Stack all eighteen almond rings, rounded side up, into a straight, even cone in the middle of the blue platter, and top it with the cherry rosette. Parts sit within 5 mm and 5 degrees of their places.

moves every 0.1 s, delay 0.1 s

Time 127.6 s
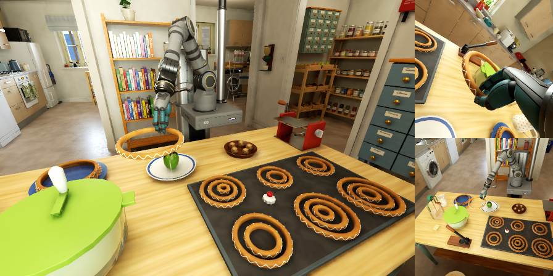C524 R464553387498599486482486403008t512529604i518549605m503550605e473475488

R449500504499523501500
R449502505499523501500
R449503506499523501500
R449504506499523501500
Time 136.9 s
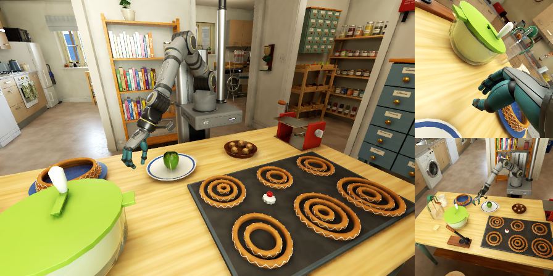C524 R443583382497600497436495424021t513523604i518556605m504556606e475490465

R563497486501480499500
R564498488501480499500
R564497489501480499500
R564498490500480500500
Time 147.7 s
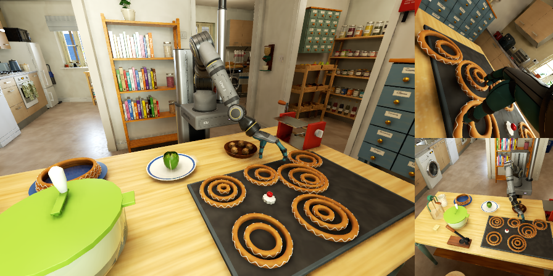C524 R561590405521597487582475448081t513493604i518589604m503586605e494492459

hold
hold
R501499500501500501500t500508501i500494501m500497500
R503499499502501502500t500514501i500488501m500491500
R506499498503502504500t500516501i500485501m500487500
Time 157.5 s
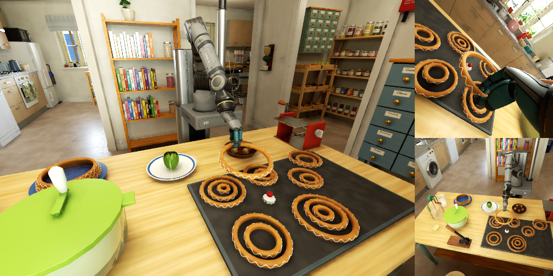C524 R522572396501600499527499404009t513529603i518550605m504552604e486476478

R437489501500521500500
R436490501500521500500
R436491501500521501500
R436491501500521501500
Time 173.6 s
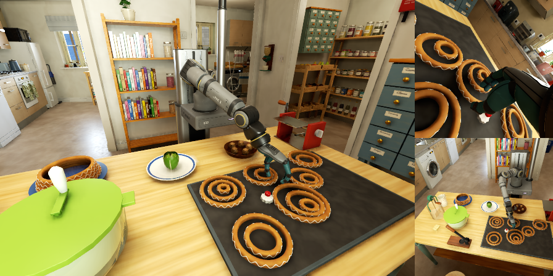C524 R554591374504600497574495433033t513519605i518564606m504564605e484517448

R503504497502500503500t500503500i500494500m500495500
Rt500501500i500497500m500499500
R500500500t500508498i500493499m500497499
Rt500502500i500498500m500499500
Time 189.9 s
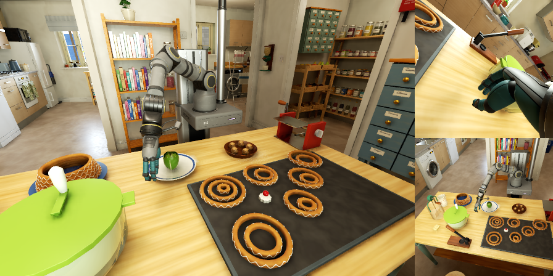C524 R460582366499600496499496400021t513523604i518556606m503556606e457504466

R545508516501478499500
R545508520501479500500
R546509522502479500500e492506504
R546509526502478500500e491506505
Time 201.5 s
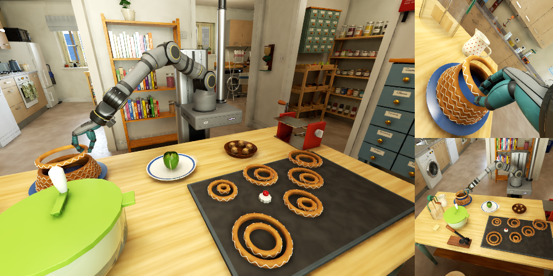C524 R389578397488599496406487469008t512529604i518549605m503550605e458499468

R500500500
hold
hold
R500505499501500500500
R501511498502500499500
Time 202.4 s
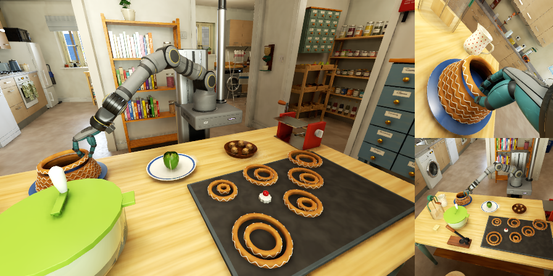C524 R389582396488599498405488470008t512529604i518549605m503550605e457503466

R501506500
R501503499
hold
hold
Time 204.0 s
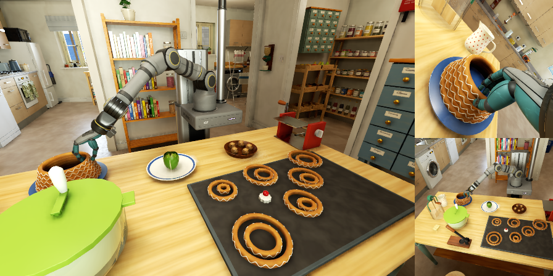C524 R389586396488599498405488470020t512523604i518555605m503556605e457505465

hold
R501495499e498498504
R502489498500499500500
R505480495500497499500
R509475490501495499500
R519474479501490498500
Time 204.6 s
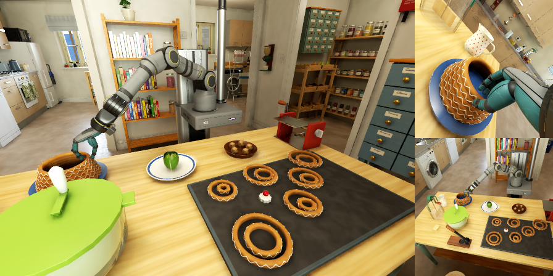C524 R389582396488599498406488469020t512523604i518556605m503556605e456503467

R528476468501486497500
R537480461501481496500
R542482459502479496500
R544483459502478497500
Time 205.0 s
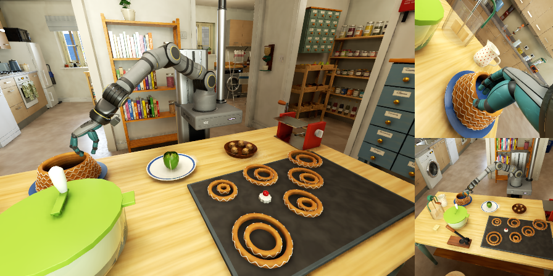C524 R398574386492600498411491454020t512523604i518556605m503556605e458501467

R545483461502478497500
R546483463501478498500
R547483465501478498500e503507493
R548485467500478499500
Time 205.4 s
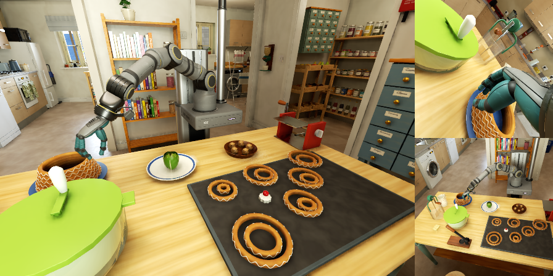C524 R415568372496600499427496432020t512523604i518556605m503556605e460502464

R548486470500478499500
R550488472500478499500
R551490474500478499500
R551496477499478500500
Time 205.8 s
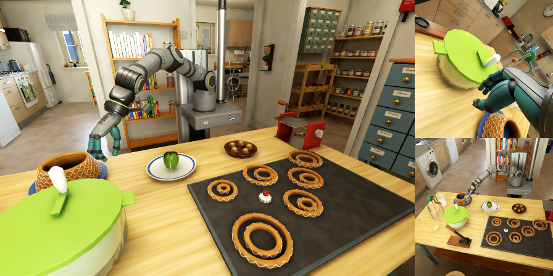C524 R432562361497600498449497414020t512523604i518556605m503556605e462505462

R552501479499478500500
R553505482498478500500
R554507484498478500500
R554512487497478500500
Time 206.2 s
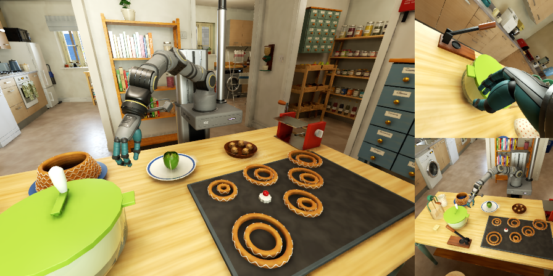C524 R451562353498600497474496404020t512523604i518556605m503556605e465507458

R554516489497478500500
R555519491497478499500
R555521493496478499500e501515493
R556522495496478499500e501517494
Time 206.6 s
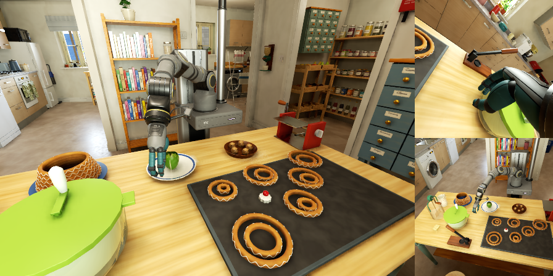C524 R471567349499600493501493400020t512523604i518556605m503556605e467510456

R557522498495478499500e500518494
R557523500495479498500
R558523503494479497500
R557524505494479497500
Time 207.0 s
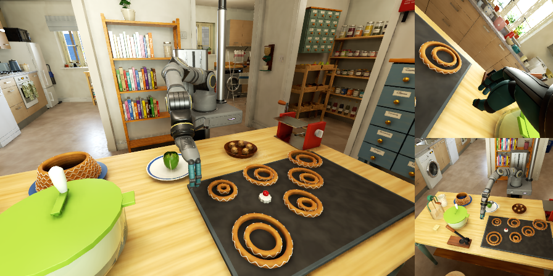C524 R489574348502599488525488404020t512523604i518556605m503556605e468516454

R556524506494479497500
R551522507495481497500
R544518507496484497500
R531513506497489497500
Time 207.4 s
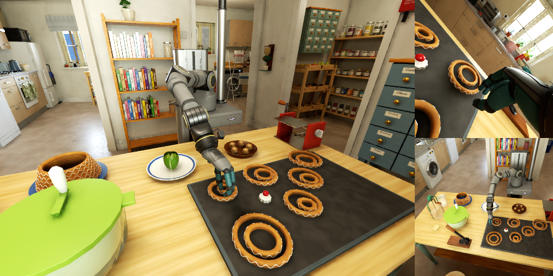C524 R512584350510598482551480416020t512523604i518556605m503556605e469524451

R520509504498493498500
R510504502
hold
hold
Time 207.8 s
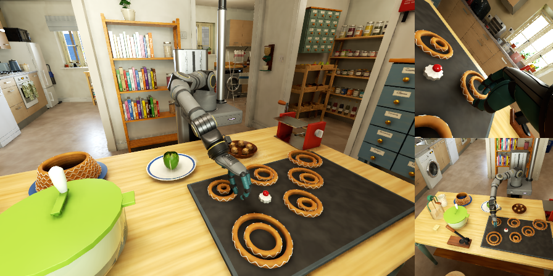C524 R521588352514597481559476423020t512523604i518556605m503556605e470529450

R500500500
hold
B500499500
B500491500
B500480500
B500472501
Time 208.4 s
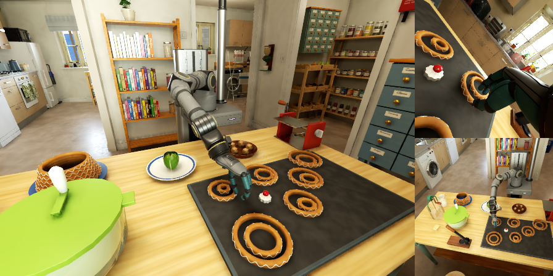C524 R521588351514597481559476423020t512523604i518556605m503556605e469529450

B500477501
hold
hold
hold
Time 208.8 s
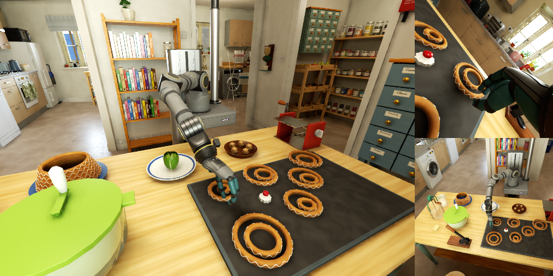C524 R512588348515597481559476423020t512523604i518556605m503556605e462529446

hold
hold
hold
hold
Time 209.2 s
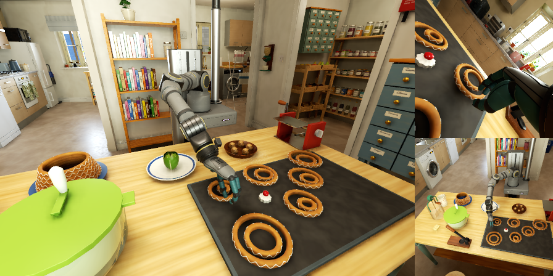C524 R513588348515597481559476423020t512523604i518556605m503556605e462529446

Rt502500500i500503500
Rt520509499i501515501m500509503
Rt538525490i502538495m500530503
Rt541540476i504555482m500556493
Rt524549465i504549475m500556484
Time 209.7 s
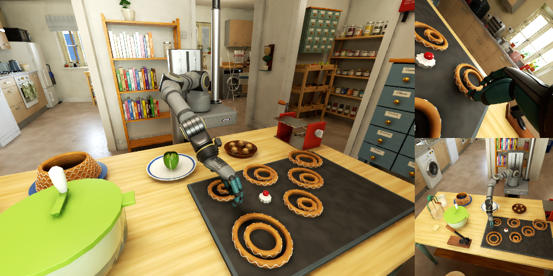C524 R513588348515597481559476423026t531530604i519571606m503566608e462529446

Rt498545465i502526482m501539482
Rt492527478i501510490m501517487
Rt493511491i500502498m500506495
Rt497499502i501497504m500487509
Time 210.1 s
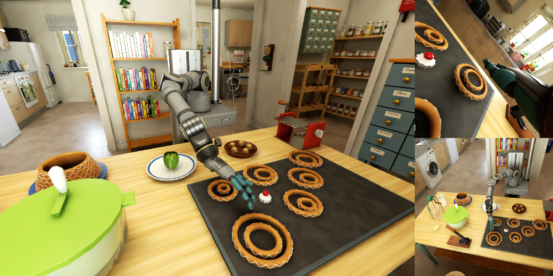C524 R513588348515597481559476423024t552584564i522618584m504623591e462529446

Rt494492510i501488511m500442514
Rt487487514i502482514m501413486
Rt480485512i501481513m501427457
Rt482489507m501466449
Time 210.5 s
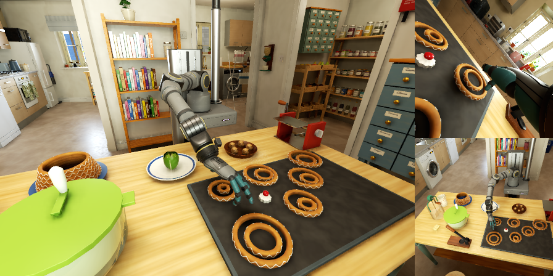C524 R513588348515597481559476423000t542575575i524605595m504551596e462529446

Rt489495501i500492504
Rt496497500i500495502
Rt500497500m500500497
R500504500i500498501
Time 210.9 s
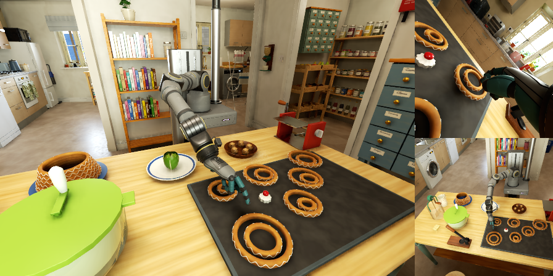C524 R513588348515597481559476423000t528568579i524594601m505534554e462529446

R500516500
R500527500t499499500
R500534499499500499500t499500500
R499533499
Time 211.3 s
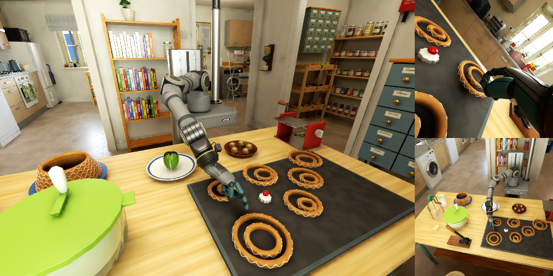C524 R513594348515597481559476423000t528565579i524592602m505534554e463532446

R499528500
R500519500500500500500
R500512502
R499507503
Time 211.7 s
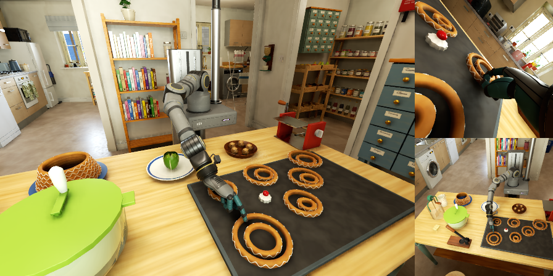C524 R513604348515597480559475423000t527566579i524592602m505534554e464539446

R497505503
R496503506
R495502516
R494501525
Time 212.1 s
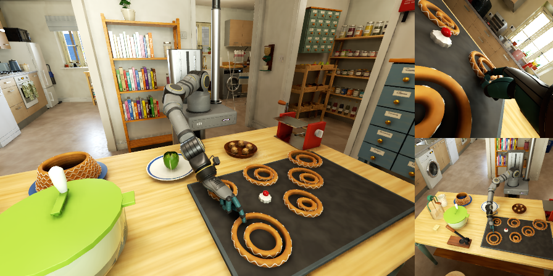C524 R512606350515597480559475423000t527566579i524594601m505534554e463540446

R493500531
R493500532i500497501
R493500533
R494499528
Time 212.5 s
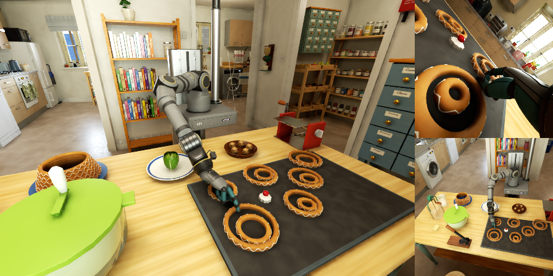C524 R510606360515597480559475423000t527566579i524593602m505534554e455532450

R497494516
R499487505i500498501
R500477499
R500469499i500501500
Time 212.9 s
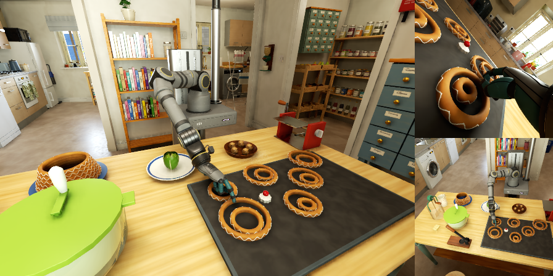C524 R508603366515597480559475423000t527566579i524591602m505534554e451525452

R500464499
R501468500
R501480500
hold
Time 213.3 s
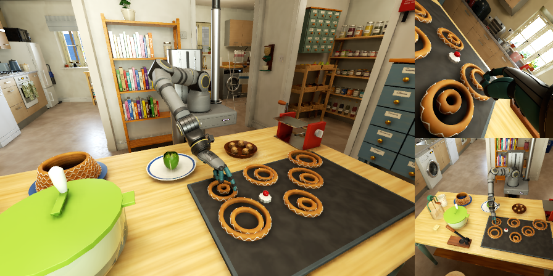C524 R508591366515597480559475423000t527566579i524592602m505534554e451517454

R500498500
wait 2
Rt500499501
Rt500490511i499499500m500499507
Rt496472522i496498501m500505529
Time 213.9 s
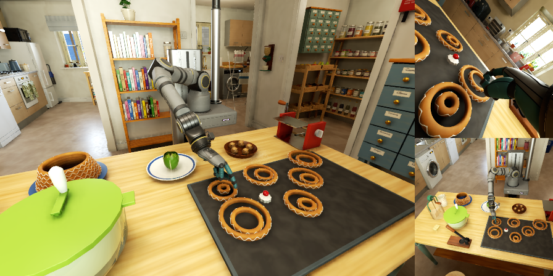C524 R508590366515597480559475423000t527565579i524592602m505534554e451516455

Rt491441525i495498501m499526546
Rt488436516i495497502m498554543
Rt489454505i497498501m499551524
Rt492474497
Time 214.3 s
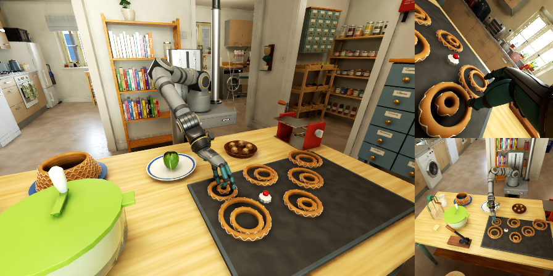C524 R508590366515597480559475423058t518508607i519590604m503567605e451516455

Rt496488497m500513499
Rm500505499
hold
Rt500504501i500499500m500498500
R501500500501501501500t500511501i500494500m500492500
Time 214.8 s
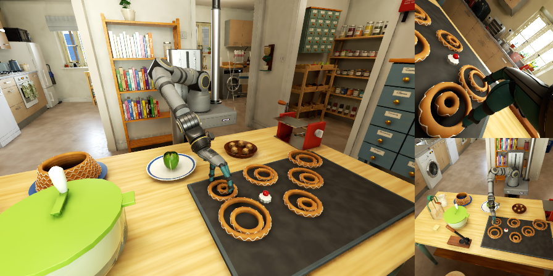C524 R508590366515597480559475423081t513490604i518585605m503589605e451516455

R503500499501503501500t500512501i500491500m500488500
R506500499503506502500t500512500i500493499m500488500
R508499498504509503500t500510500i500492499m500488500
R511498497506512504500t500510499i500490499m500488500
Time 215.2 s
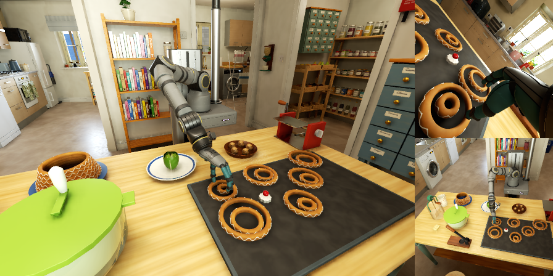C524 R509590366514597481557477421062t513503605i518576606m503578605e454513454

R513498496506515504500t500512500i500489500m500488500
R514497495507518504500t500511500i500488500m500488500
R515497495508519504500t500510500i500489500m500489500
R516497494509520504500t500501500i500498500m500499500
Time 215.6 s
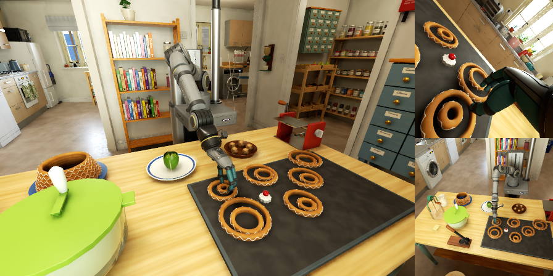C524 R513590365507599487543486411036t513515605i517564605m503564605e472501451

R516498495510520504500t500507498i500495499m500497499
R516499495510520503500t500502500i500497500m500497500e544503499
R516500495509520503500t500503500m500498500e535509498
R514502496508518502500t501509498i500494499m500496499e528512497
